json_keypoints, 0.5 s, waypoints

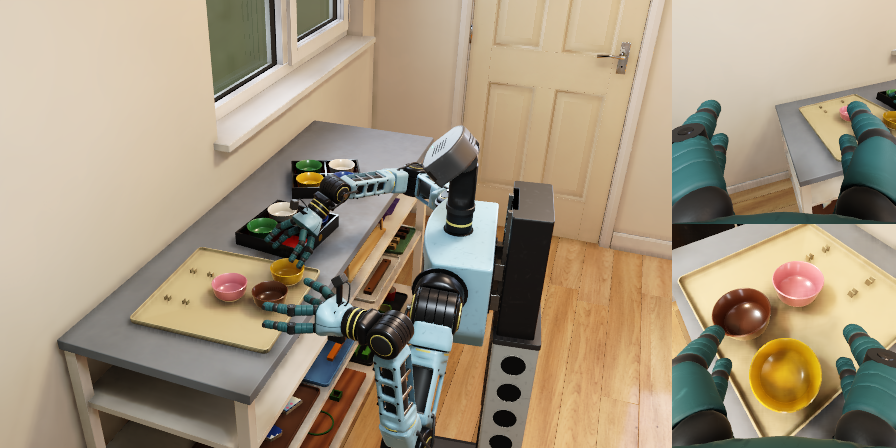R 517 -118 926, 51 58 -64, 75 -66 0, 109, tips 18 -63 131, 19 62 131, -19 63 131, -19 -63 131. L 342 379 1131, 94 -32 -7, -33 -93 -14, 112, tips 19 66 131, 19 -66 131, -19 -66 131, -19 66 131. Base. Camera -5 1436 1928, 21 -85 -49, -97 -24 0
{"right": {"points": [456.4, -188.2, 1002.5, 468.5, -76.2, 926.0, 565.7, -160.8, 926.0], "thumb": [18.5, -62.6, 131.1], "index": [18.6, 62.4, 131.1], "middle": [-18.6, 62.5, 131.4], "ring": [-18.6, -62.8, 131.3]}, "left": {"points": [228.8, 417.9, 1139.2, 320.5, 318.0, 1121.2, 363.7, 441.0, 1140.1], "thumb": [18.6, 66.1, 131.0], "index": [18.6, -66.2, 131.0], "middle": [-18.6, -66.2, 131.0], "ring": [-18.6, 66.2, 131.0]}, "base": [0.0, 0.0, 0.000]}

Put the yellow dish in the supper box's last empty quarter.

{"right": {"points": [456.5, -190.1, 966.7, 468.8, -78.1, 890.2, 565.7, -162.6, 890.2], "index": [18.6, 62.4, 131.2], "middle": [-18.6, 63.1, 131.5], "ring": [-18.6, -62.7, 131.4]}, "left": {"points": [228.8, 418.1, 1139.1, 320.6, 318.1, 1121.1, 363.7, 441.1, 1140.0]}, "base": [0.2, 0.0, 0.000]}
